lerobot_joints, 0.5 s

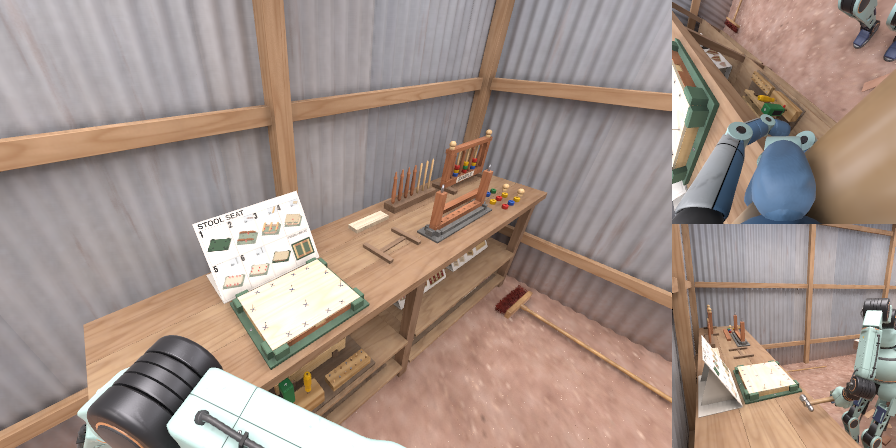R joints -34 66 77 -38 70 -30, 452 157 792, -6 -70 -72, -3 72 -70, 25, tips 0 -1 136, -15 -10 77, 37 -22 56. Torso joints 309. Base. Head -38 32. Camera 40 155 1583, 66 -52 -53, -62 -78 0
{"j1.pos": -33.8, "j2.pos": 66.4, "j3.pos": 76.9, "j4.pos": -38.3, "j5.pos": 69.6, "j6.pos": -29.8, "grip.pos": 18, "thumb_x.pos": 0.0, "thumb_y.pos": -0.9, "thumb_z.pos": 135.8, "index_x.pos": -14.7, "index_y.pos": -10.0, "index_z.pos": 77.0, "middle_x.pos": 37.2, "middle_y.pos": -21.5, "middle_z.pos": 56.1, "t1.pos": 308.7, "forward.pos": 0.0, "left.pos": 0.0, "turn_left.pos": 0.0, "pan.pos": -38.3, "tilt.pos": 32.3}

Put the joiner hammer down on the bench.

{"j1.pos": -34.5, "j2.pos": 66.6, "j3.pos": 78.4, "j4.pos": -39.2, "j5.pos": 68.2, "j6.pos": -28.3, "grip.pos": 7, "thumb_x.pos": 0.0, "thumb_y.pos": 0.0, "thumb_z.pos": 135.5, "index_x.pos": 14.9, "index_y.pos": 13.6, "index_z.pos": 20.5, "middle_x.pos": -19.8, "middle_y.pos": 7.0, "middle_z.pos": 19.1, "t1.pos": 309.0, "forward.pos": -0.2, "left.pos": 0.0, "turn_left.pos": 0.0, "pan.pos": -38.3, "tilt.pos": 32.4}
